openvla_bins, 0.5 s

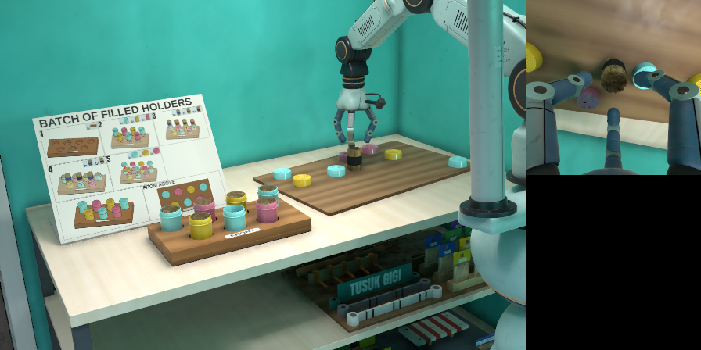R 252 -98 1792, 5 94 33, -97 13 -21, 59, tips 0 -37 146, 32 19 146, -33 19 147. Base. Camera 602, -5 -94 -33

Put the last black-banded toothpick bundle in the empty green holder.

130 147 133 128 128 128 75 128 135 128 122 125 128 135 124 128 128 128 128
